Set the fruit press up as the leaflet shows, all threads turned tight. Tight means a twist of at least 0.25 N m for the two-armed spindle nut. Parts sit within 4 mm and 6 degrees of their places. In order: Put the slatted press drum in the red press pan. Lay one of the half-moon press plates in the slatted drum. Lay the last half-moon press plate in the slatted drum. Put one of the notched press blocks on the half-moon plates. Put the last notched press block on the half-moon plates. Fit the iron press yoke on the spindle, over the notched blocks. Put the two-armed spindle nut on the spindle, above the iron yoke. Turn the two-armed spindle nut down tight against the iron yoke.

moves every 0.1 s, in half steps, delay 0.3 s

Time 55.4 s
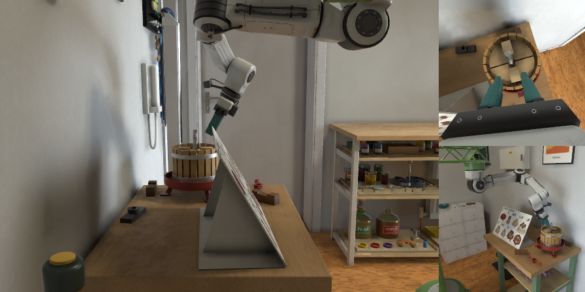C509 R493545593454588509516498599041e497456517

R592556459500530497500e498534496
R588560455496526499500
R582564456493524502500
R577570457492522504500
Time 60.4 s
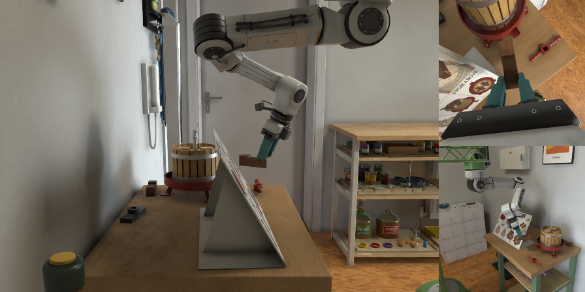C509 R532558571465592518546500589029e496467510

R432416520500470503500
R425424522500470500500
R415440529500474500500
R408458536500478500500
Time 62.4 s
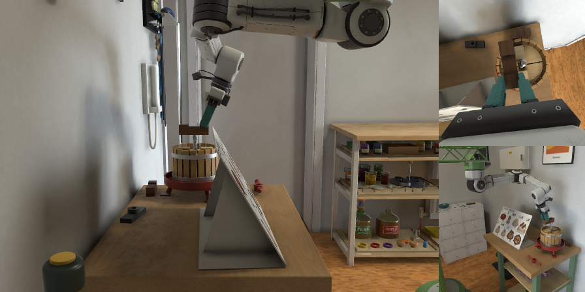C509 R487541588460592501502500600029e497460511

R500530500e499518504
R502522501
R501516498
hold
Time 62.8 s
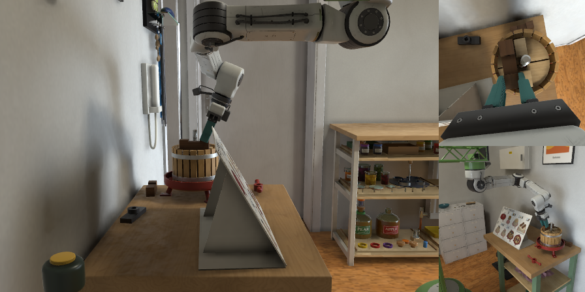C509 R486551587460592501502500600029e496465512

hold
hold
R500498500500500500511
hold
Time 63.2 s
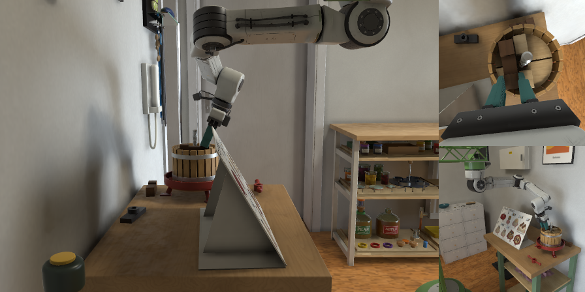C509 R487555588460592501503500600029e496468512

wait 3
R500500500
hold
hold
R500486500
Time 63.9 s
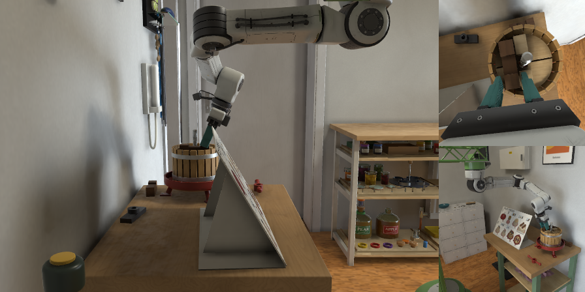C509 R486555588460592501503500600040e496467512

R500474500
R500470500
R503474500
R502482501
hold
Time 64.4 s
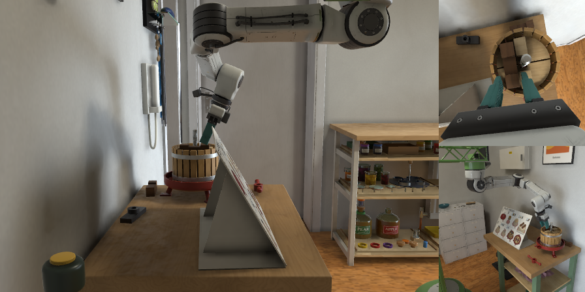C509 R486551587460592501502500600040e496466512

hold
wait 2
B501499500
B502497500
B502495500
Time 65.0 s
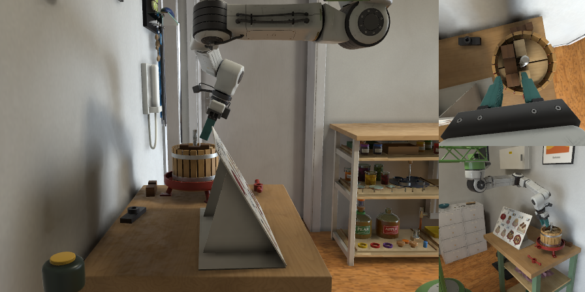C509 R487548588460592501503500600040e496464511

B503494500
B504492500
B504492500
B504492500
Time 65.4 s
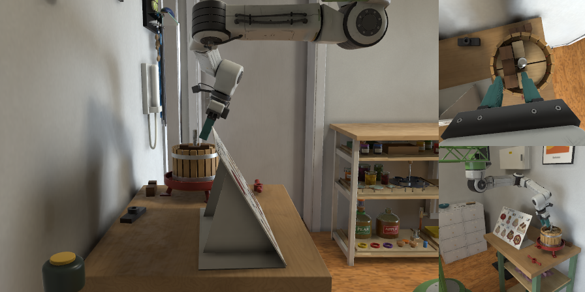C509 R486548590460592501503500600040e495464513

B504492500
B504493500
B502495500
B501498500
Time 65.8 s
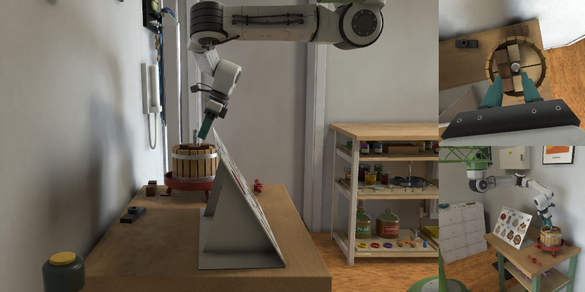C509 R484548593460592501503500600040e494464516

hold
B501499500
hold
B501498500
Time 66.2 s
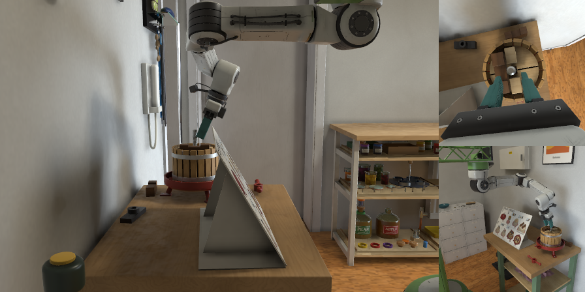C509 R483548595460592501503500600040e493464518

B501497500
R500500500 B502496500
B502495500
B502496500
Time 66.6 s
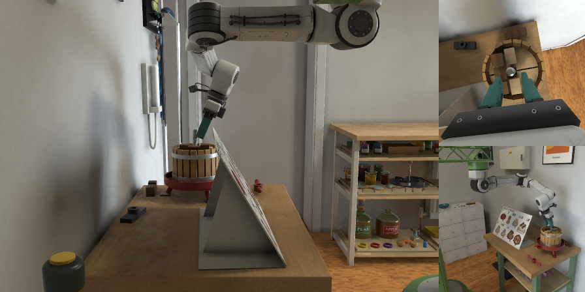C509 R483548595460592501503500600040e493464519

B502496500
B502496500
B502496500
B502497500
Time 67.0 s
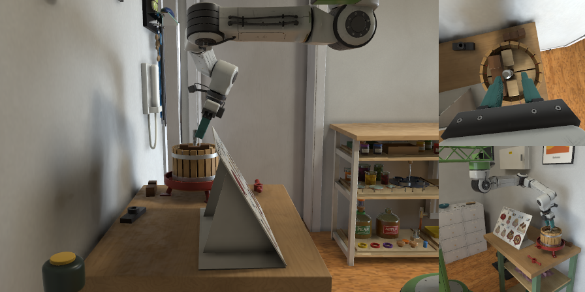C509 R482548597460592501503500600040e492464521

B502498500
B501498500
hold
hold
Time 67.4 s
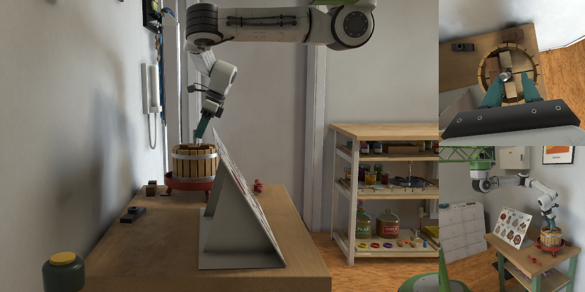C509 R481548599460592501503500600040e491464522

R500500500
hold
hold
hold
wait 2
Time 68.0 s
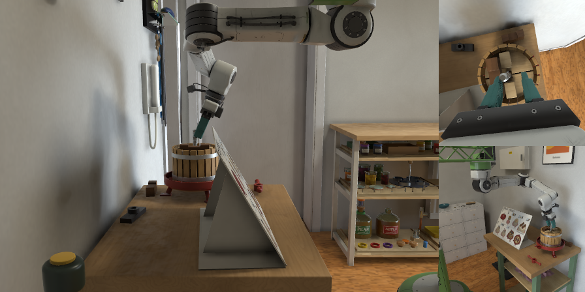C509 R481548599460592501502500600041e491464522

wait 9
R501492493
R501482486
R500466487
R499456494
R500458497
R501468498
hold
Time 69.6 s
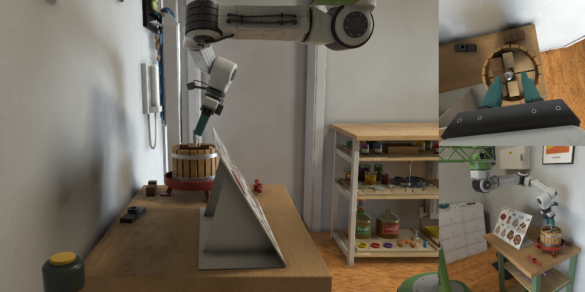C509 R481545597460592501503500600040e491461520

R500494500
hold
hold
R500496500
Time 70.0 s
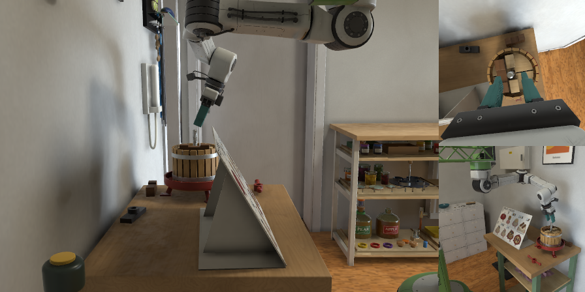C509 R481538596460592501503500600040e491458519

R500486500e500482503
R500470500e500466503
R500458500e500456503
R500450500e500454500
R500446500e500450497
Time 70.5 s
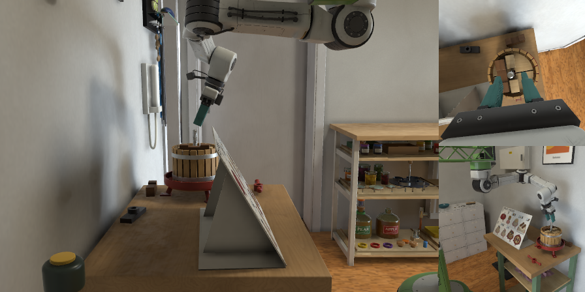C509 R481537596460592501503500600040e491456519

R503450500e500452500
R503454500e500454500
R500456500e500456500
R500456500e500458500
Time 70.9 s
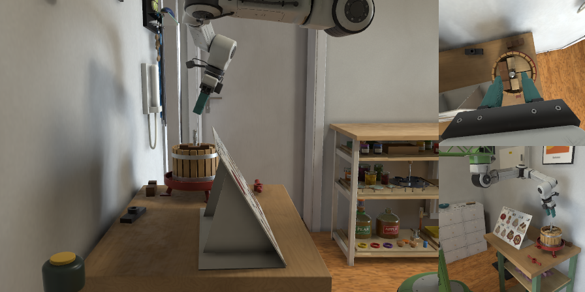C509 R481525596460592501503500600040e491443518

R500458500e500458500
R500458500e500458500
R500464500e499462502
R500476500e499472502
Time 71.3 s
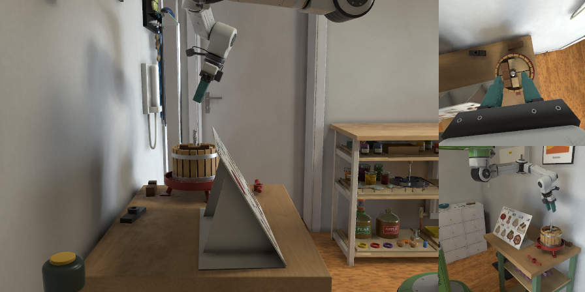C509 R481516596460592501503500600040e492436518

hold
hold
hold
hold
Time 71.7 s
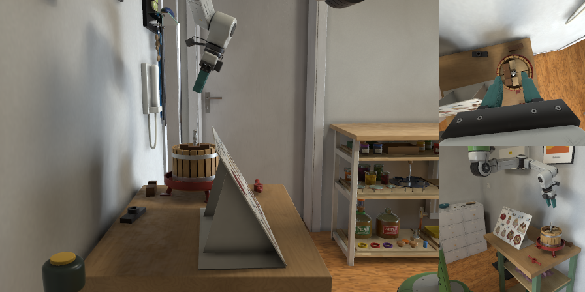C509 R481509596460592501503500600040e491428519

hold
B501498500
B505491500
B511478500
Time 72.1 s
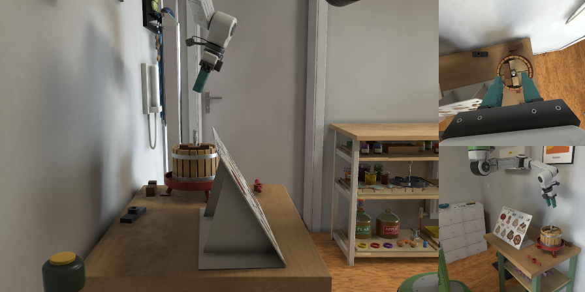C509 R481509596460592501503500600040e491428519

B517465500
B521456500
B524451500
B525450500
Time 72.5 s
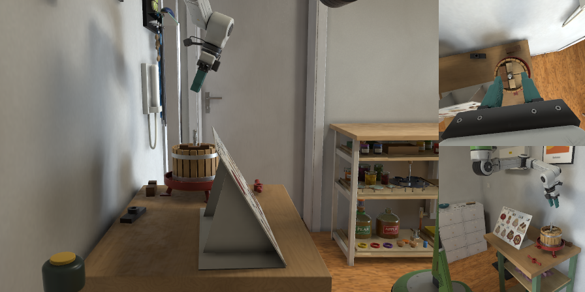C509 R476509605460592501503500600040e487428528

B523454500
B519461500
B514472500
B507485500
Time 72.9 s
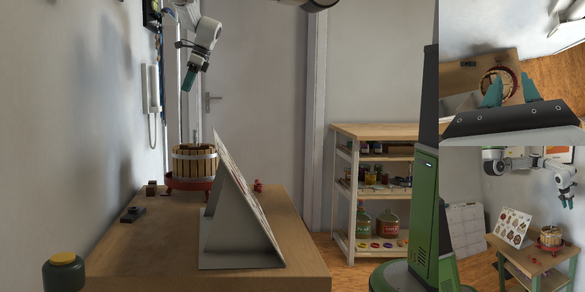C509 R467509625460592501503500600040e479428544

hold
hold
hold
hold
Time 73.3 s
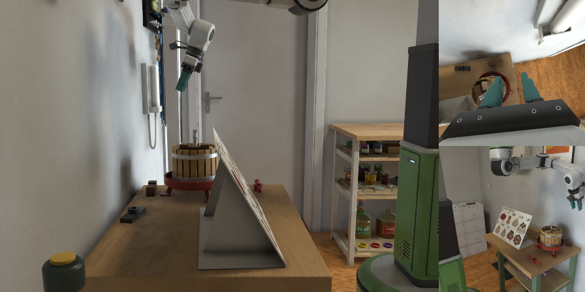C509 R463509635460592501502500600040e473428557

hold
R500500497500500500504
R496508492504494498500
R493516484510488498500
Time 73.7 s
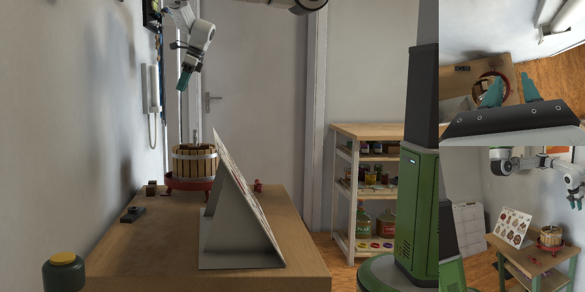C509 R463509635460592501503500600040e473428557

R488526470514482496500
R486536460517476495500
R481542454519470495500
R478542454521468496500
